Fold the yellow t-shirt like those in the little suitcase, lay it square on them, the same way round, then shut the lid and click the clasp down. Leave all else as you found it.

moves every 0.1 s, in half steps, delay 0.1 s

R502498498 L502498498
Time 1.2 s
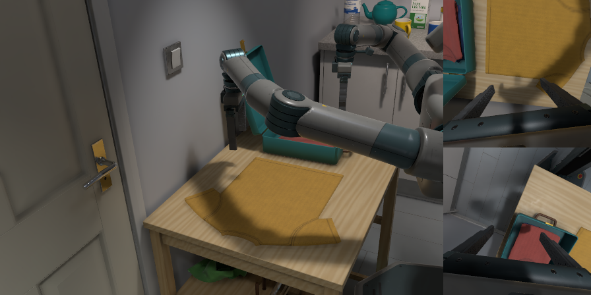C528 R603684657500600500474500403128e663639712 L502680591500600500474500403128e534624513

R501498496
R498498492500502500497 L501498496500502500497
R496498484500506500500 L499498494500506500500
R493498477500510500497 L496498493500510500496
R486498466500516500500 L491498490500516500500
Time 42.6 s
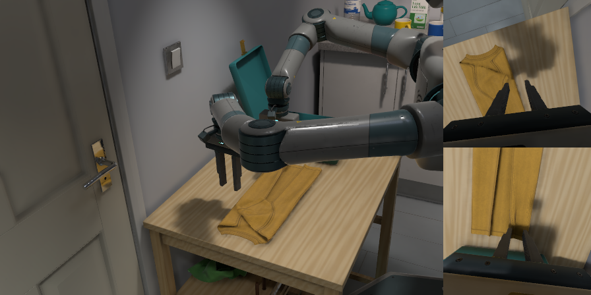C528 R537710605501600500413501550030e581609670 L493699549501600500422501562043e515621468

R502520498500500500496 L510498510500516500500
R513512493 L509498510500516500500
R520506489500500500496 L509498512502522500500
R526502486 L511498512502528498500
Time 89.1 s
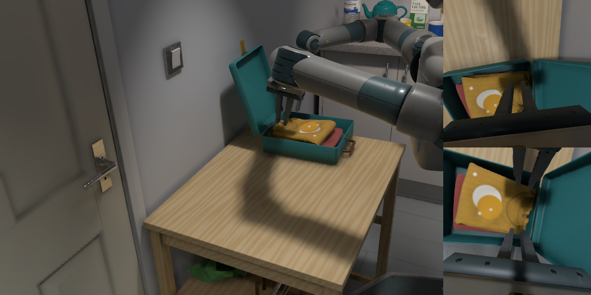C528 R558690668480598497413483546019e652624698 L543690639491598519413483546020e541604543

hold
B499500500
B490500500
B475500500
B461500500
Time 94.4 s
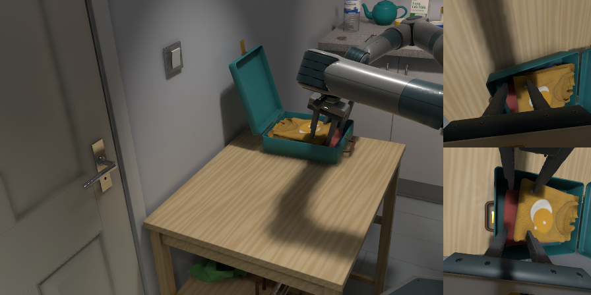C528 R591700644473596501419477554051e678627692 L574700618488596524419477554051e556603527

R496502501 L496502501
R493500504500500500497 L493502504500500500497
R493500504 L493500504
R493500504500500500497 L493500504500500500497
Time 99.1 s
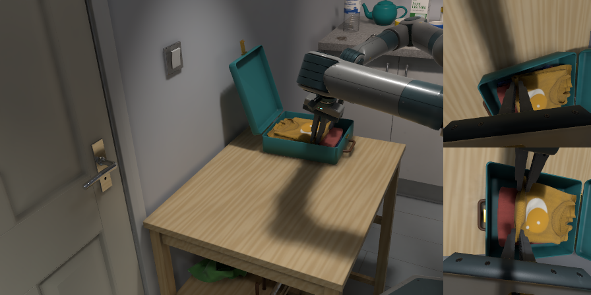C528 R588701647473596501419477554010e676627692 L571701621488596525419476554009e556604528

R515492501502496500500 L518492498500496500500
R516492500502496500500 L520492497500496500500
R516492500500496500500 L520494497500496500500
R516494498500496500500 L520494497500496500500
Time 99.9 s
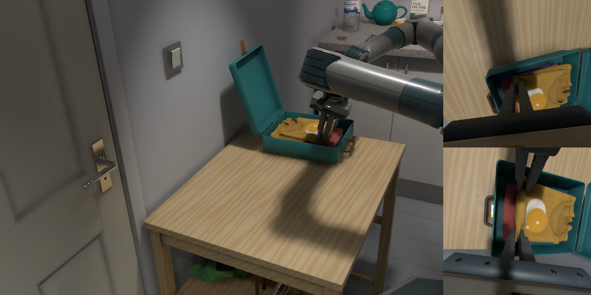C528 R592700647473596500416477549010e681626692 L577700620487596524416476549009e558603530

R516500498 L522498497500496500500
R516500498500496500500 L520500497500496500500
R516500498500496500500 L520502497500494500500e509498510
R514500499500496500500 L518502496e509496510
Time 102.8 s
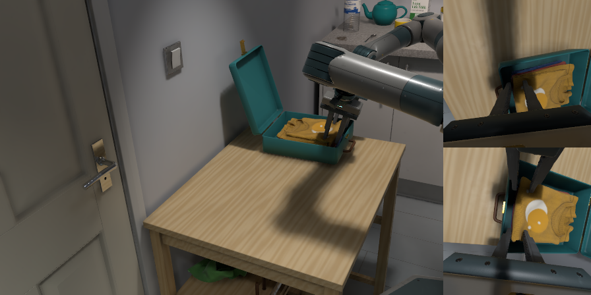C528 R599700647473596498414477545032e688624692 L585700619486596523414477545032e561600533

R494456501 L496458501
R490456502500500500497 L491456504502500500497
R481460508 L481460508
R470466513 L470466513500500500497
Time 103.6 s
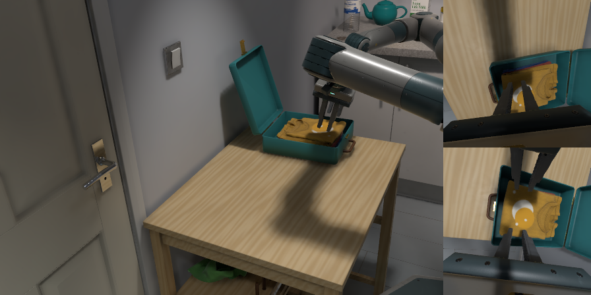C528 R592689651474596499414477545026e684623692 L577689622486596522414477545024e560596531

R425516538502500500497 L422516534
R428520535 L428522533500500500497
R439524530500500502497 L439524528
R452524523 L452524523502500502497
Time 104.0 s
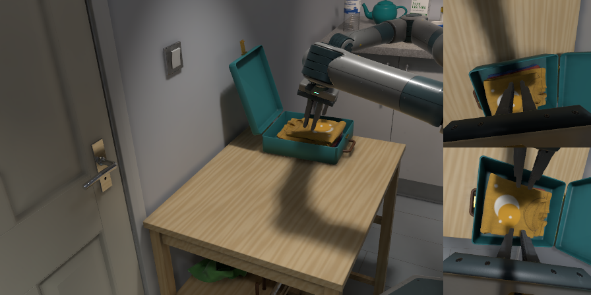C528 R580691657475597499413477545020e674624692 L565691628485597521414477545018e560601533

R467522516500502502497 L467522516
R477520509 L477520509502500502497
R489514505502500502497 L487514505
L494508501500500500497
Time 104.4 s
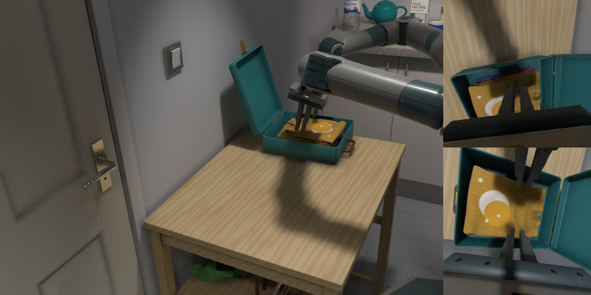C528 R573695661474597499414477545014e670626692 L558695632485597522414477545012e561607535

R498500498500500502497
R500498498500500500500 L502498498500498502497
hold
L502496498500500500507
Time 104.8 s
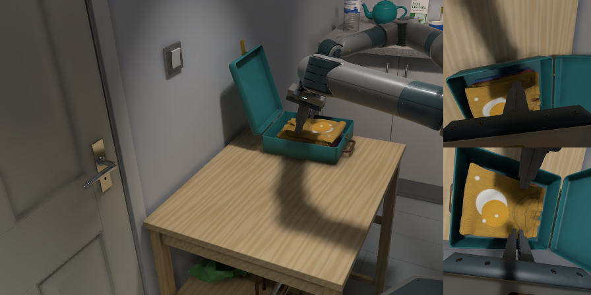C528 R572697661474596500414476545006e669627692 L557697632485597521414477545000e561608535

L502498498500500500500
R502500500 L502500500
R502506500 L505506503
R504512501 L506512507
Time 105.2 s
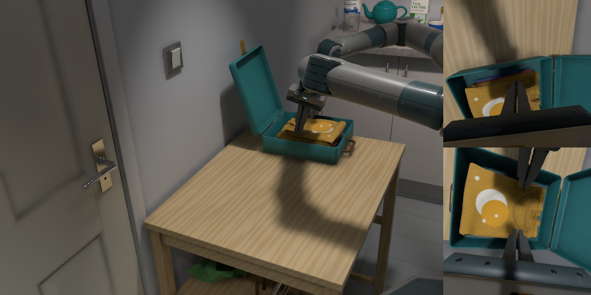C528 R572697661474597500414477545006e669627692 L557697632485597521414477545004e561608535

R504518501 L506518507e509516514
R503520503 L505520505e510516516
R502520502 L503520503e509514512
R500518502 L500518502
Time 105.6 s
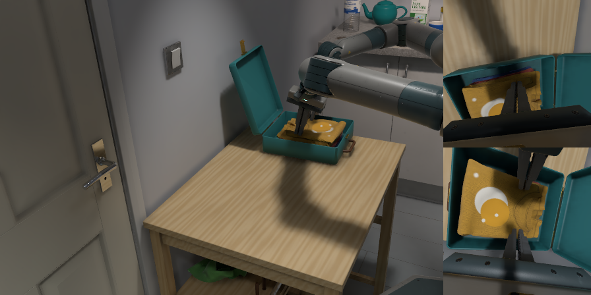C528 R572699662474597500414477545006e669627692 L558699633485596521414476545004e562610537

R496512501 L496514501
R494508501500500500497 L494510501
R490506502 L490506502
R488504503500500500507 L488504503
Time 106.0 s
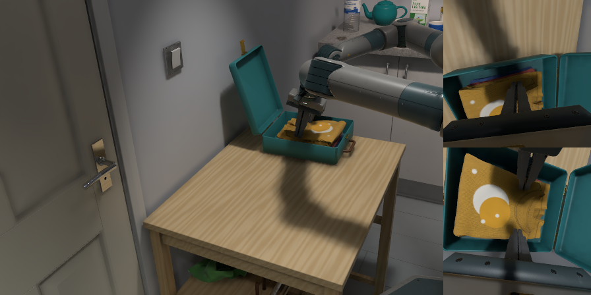C528 R572702663474597500414477545001e669628692 L558702634485597521414477545004e562612538

R487502505 L487502505
R485502506 L487502505
R486502503 L486502503
R488502503 L488502503
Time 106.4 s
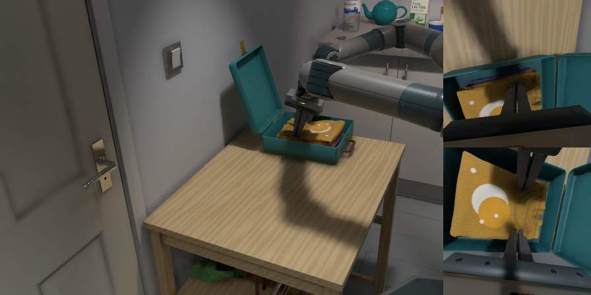C528 R570702663474597499414477545004e667629692 L556702635485597521414477545004e563613539

hold
hold
hold
hold
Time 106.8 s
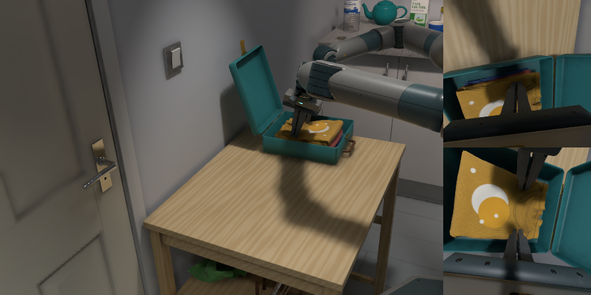C528 R569703664474597499414477545004e666629692 L554702636485597521414477545004e563614539

hold
R502502498 L502502498
R505502495 L505504495
R509502494 L508504492
R512502491 L510504490
R514502489 L514502489
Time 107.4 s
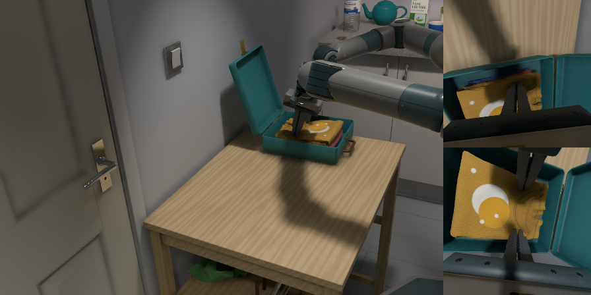C528 R569702664474597500414477545004e666629692 L555702635485596522414476545004e563613539

R516502488 L516502488
R516502488 L514502489
R514502491500500500500 L512502489
R511500493500500502500 L510500491500500500500
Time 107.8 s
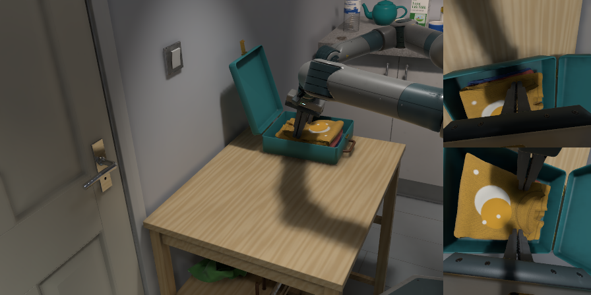C528 R571702662473596500414476545003e668629692 L556703634484596522414476545004e562612538

R507496494503500503500 L507496494500500502500
R505494495503500503500 L505494495503500503500
R503492495503500503500 L503492497503500505500
R498492498503500505500 L500492498503500505500
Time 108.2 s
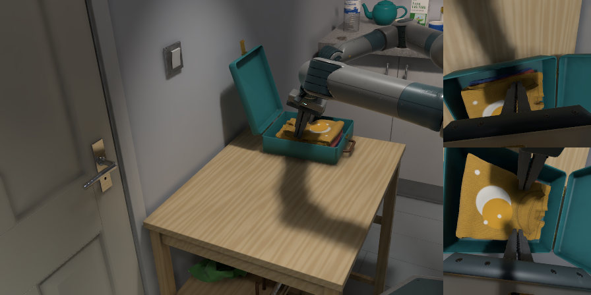C528 R572702662472596501414474544004e669629692 L557702633483596523414474544004e562611537

R494492501 L494494501503500505500
R490494502501500506500 L490496502503500505500
R487496505501500506500 L486496503
R485498506 L485496506501500504500
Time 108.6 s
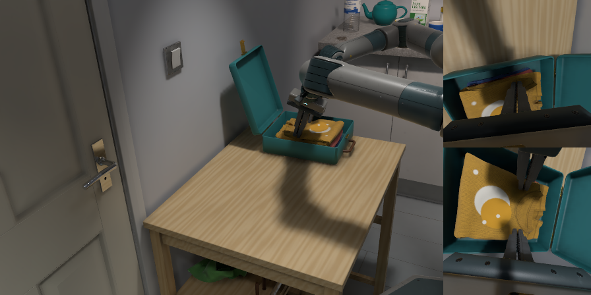C528 R570701662469595502415471544004e670628692 L556701634480595524415471544004e562610537

R485498506 L485498506
R486498503 L489498505
R488498503 L490498502
L494498499
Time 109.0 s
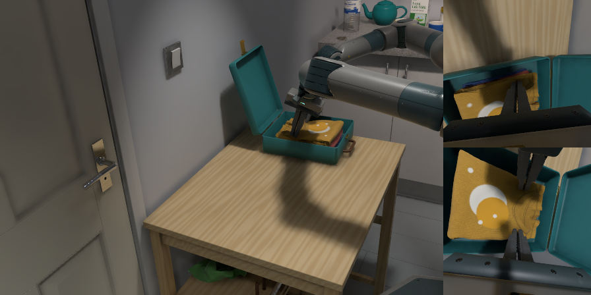C528 R568701664468595502415470544004e669629692 L554701635479595524415470544004e562611537

hold
hold
hold
R502494500 L500494498
R502486498 L502486498
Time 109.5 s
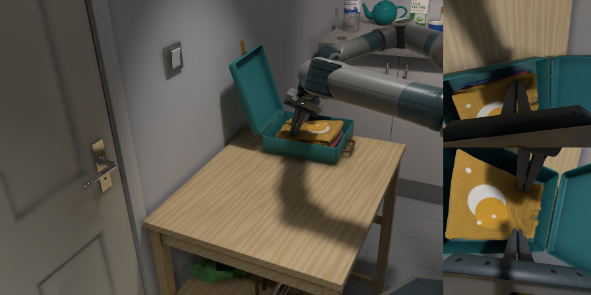C528 R567701664468595502415470544004e668629692 L553701635479595524415470544004e562611537

R503476497 L503476497e504482501
R505466495 L505466497e504476499
R509456494 L509456494
R512448491 L513448493
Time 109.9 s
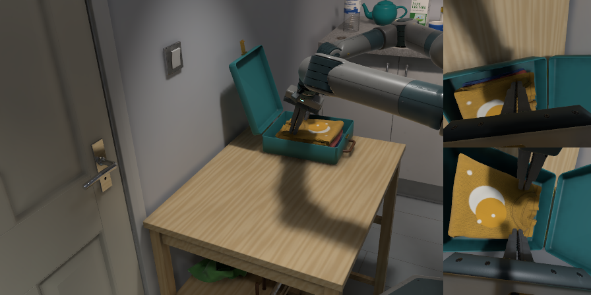C528 R568698664468595503415470544004e668628692 L553698635479595524415470544004e562609537

R516444490 L518444490
R520444489 L520444487
R520450489 L522450487
R518458490 L518460490
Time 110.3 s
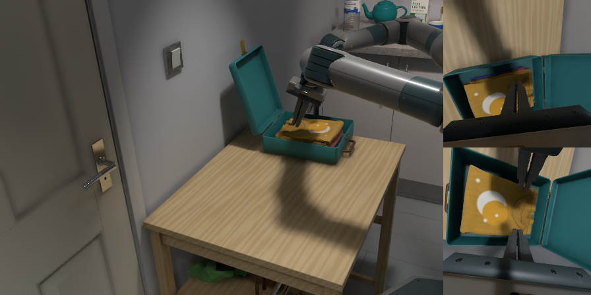C528 R570689662468595503415470544004e670626692 L556689634479595524415470544004e562603536

R514474491 L512474491
L507486494
hold
hold
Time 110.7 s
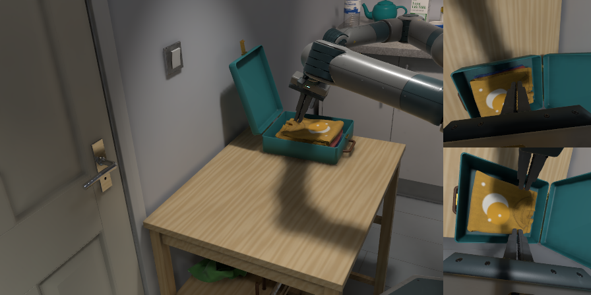C528 R572685661468595503415470544004e672624692 L557685633479595524415470544004e562600534

hold
R504496499502492502500 L501496496509500494505
R508494498504482501500 L498494492516498490508
R514492497507476503500 L491490488521496485500
R519490496507472503500 L486486485523494483504e461512445
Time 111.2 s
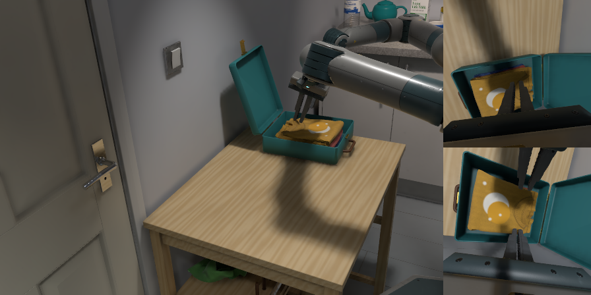C528 R572685662467595502414469541004e673624692 L557685633481594527414470543012e560600532

R528490496507472503500 L481484482523494483500
R534488496506470501497 L479480480523494483504
R540486495506470501500 L474476477523494483500
R544484496504472501500 L470474476523494483504
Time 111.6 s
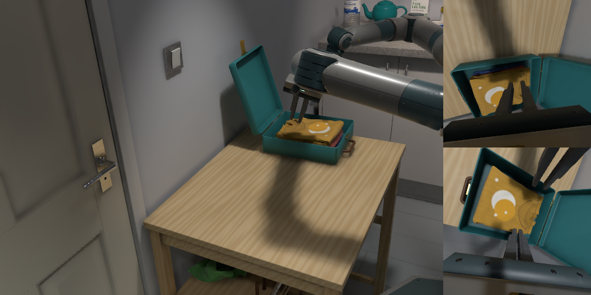C528 R576684661466594500409467525002e678624692 L554683631489592538411474536020e553601522

R550484493505472503500 L467472473523494483500
R552484494505472503500 L465470473525494482504
R554484494507470503500 L463468474525496482500
R556482493506470501500 L461468474523496483504
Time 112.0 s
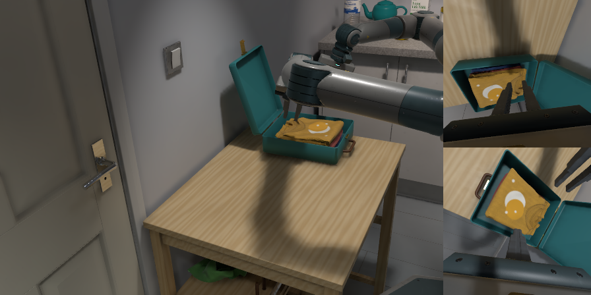C528 R583682661465594498407465509000e686622692 L549679627496587550407479530028e546605510

R558484493506470501500 L460470476523494483500
R556484493506472501500 L460470478523494483504
R556486493504472501500 L461470482525494482500
R554486494504472501500 L462470486525494484504e485540450
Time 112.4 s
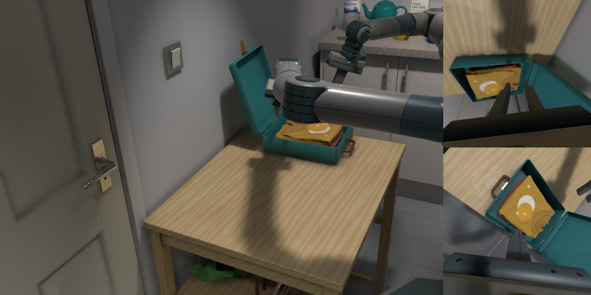C528 R592679660465593495407464493000e696620690 L543674623503580560404485525036e542610498

R552490492504470501500 L463472490525494484500
R550490493506470501500 L464472496523494484500
R548492493506470501500 L465476500523494483500
R545494492507472503500e544500488 L463476507523494483505
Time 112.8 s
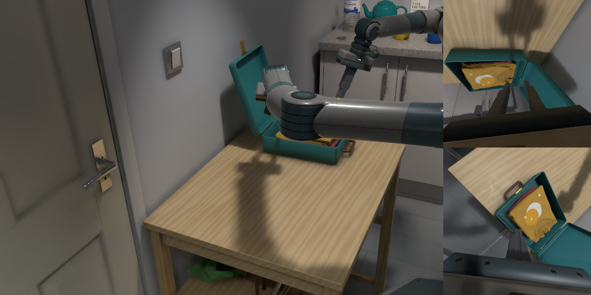C528 R600678659465593492410464477000e706618688 L536670622508571570402491520040e539617490

R547496491507472503500 L461478509525494482500
R549496491505472503500 L460476513525494482500
R551496488504470501500 L456474514525494482500
R553494488504470501500 L453474517523494483505
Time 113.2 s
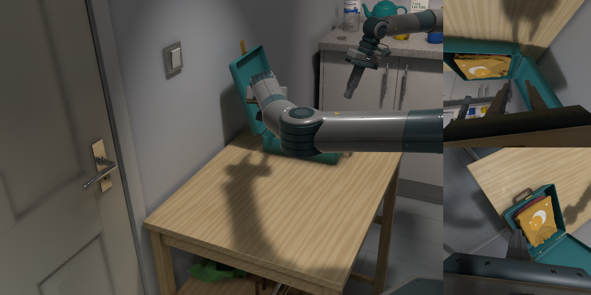C528 R608677658465593490415464461000e714618685 L530667624512560579401499517045e539626487

R553494490506472501500 L451474517523494484500
R553496490506472501500 L451476519523494484500
R551496490506472501500 L451476519525494484500
R551496488506470501500 L451476519525494482505
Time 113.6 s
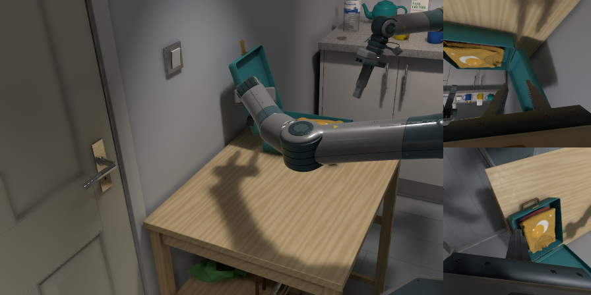C528 R616677657466593488423465447000e722617682 L522663627515549586401506514050e540635489

R547496489505470503500 L451476517525494482500e516546533
R545496490505470503500 L453478519525494482500
R543496490505472503500e532504478 L459480518525492484500
R539496491506472501500 L462482515523492484505
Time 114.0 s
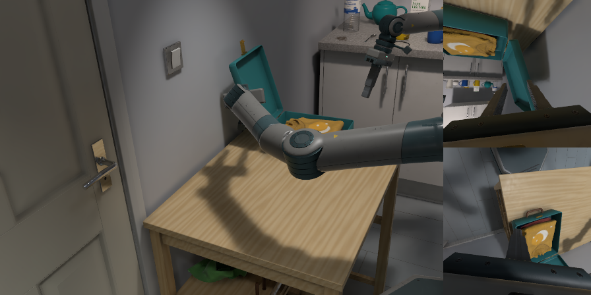C528 R624677655467593485433466434000e730616678 L514659631517535592402515513055e542643493

R533498492506472501500 L468484511523492483500
R527496494506470501500 L472486511523494483500
R521498495506472501500 L479490509525494482500
R516498496504472501500 L487492505523494484500
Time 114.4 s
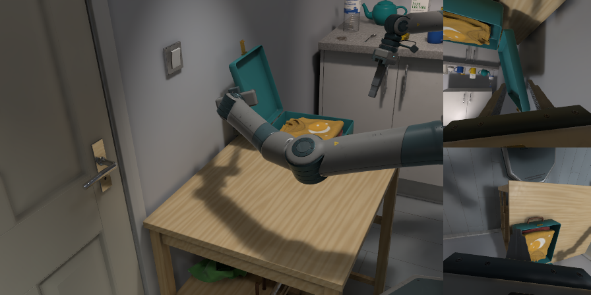C528 R629676654469594483445468423000e734616675 L508657633517522596403523511060e545649498

R509498496504480501500 L492496502518494488500
L498496498511496493503
hold
hold
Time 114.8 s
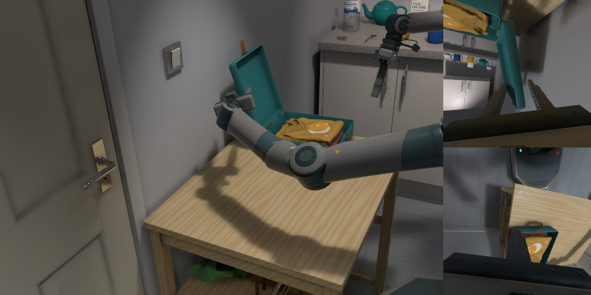C528 R631676654471594482455470416000e735616674 L506656634515511598405529511063e548656500

L501496496500500500500
hold
hold
L502498498
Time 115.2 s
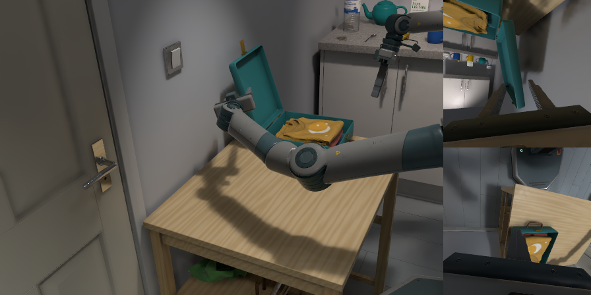C528 R631676654471594482456470416000e735616674 L506656634515510598405529511063e548656500

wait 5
L504496499
hold
hold
hold
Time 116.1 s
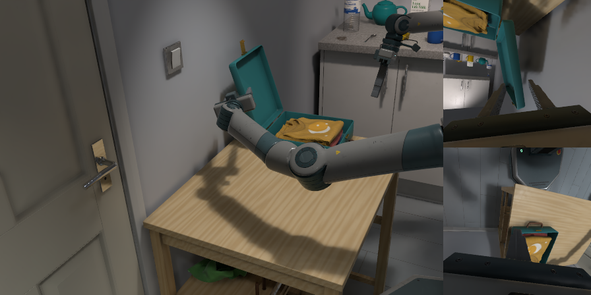C528 R631676654471594482456470416000e735616674 L506656634515510598405529511063e548656500

hold
L502498502
L502498510500500500497
L505500523
L508500535500500500497
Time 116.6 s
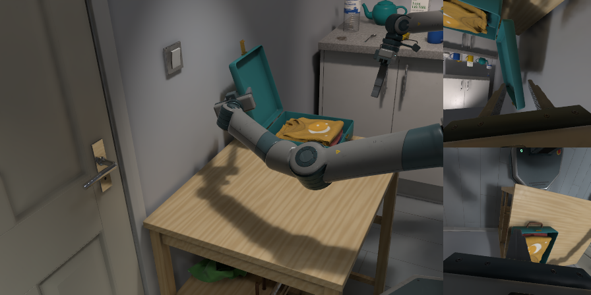C528 R631676654471594482456470416000e735616674 L506656636515510598405529511060e548656501

L510502543e516482554
Re497502503 L508502543500500500497
L509502539
L508502533500500500497
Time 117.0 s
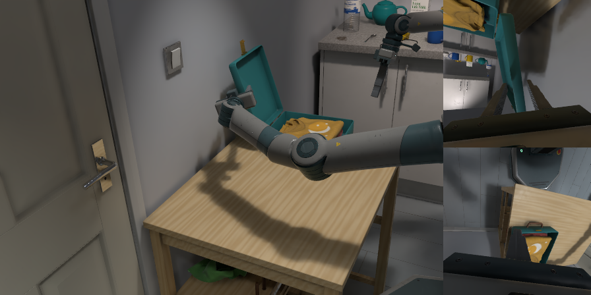C528 R631676654471594482456470416000e735616674 L507657642515510598405529512055e550654508

L505500523
L504498516500498502497
hold
L504498501500500500497
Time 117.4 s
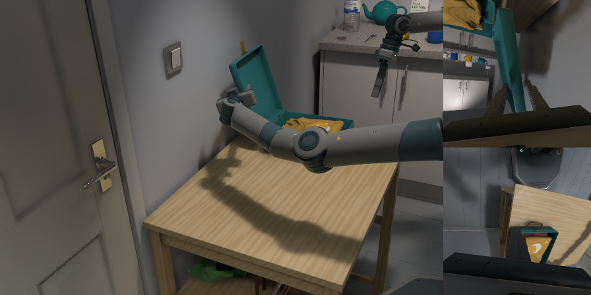C528 R631676654471594482456470416000e735617674 L508657647515510598405529512049e552652514

L503498497500500500500
L503498497500500500497
hold
L502496498500500500497
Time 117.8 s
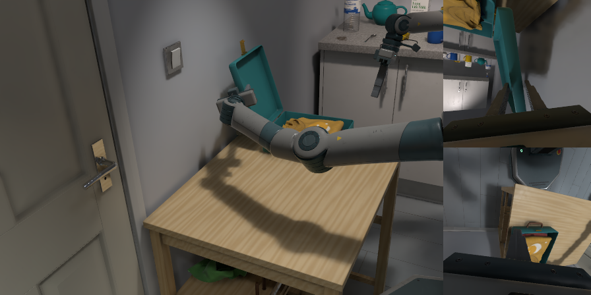C528 R631676654471594482456470416000e735617674 L508657647515510598405529511043e552652515

hold
L503496497500500500497
hold
hold
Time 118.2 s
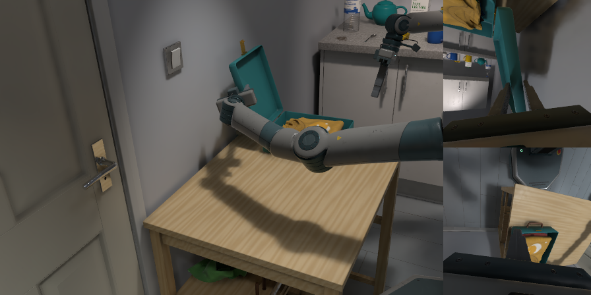C528 R631676654471594482456470416000e735617674 L508657647515511598405529511037e552652515

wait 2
L503496495502500502500
L507494494503500503500
L509492494503502505500
L512488491504502507500
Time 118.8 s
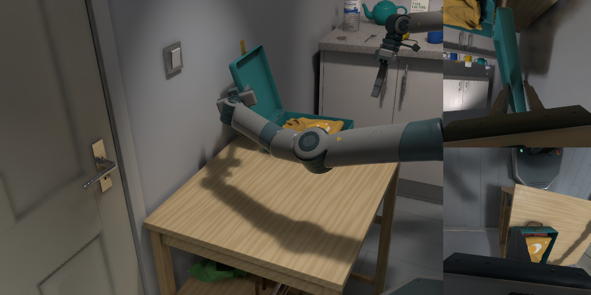C528 R631676654471594482456470416000e735617674 L508657647515510598405529512037e552652514

L514486491504502509500
L518484488507502511500
L522484487507504511500
L526482486509504512500
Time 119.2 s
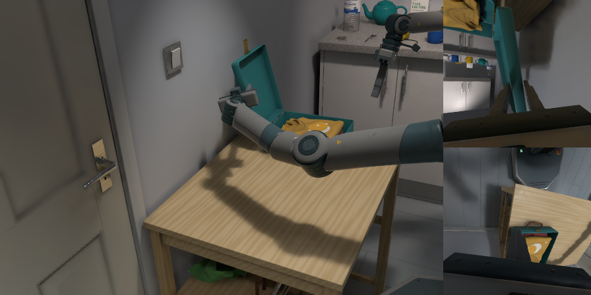C528 R631676654471594482456470416000e735617674 L510656646515509598404524513037e552654512

L527482484510504516500
L531482483510504518500
L534480480511506520500
L540478479513506522500e498522474
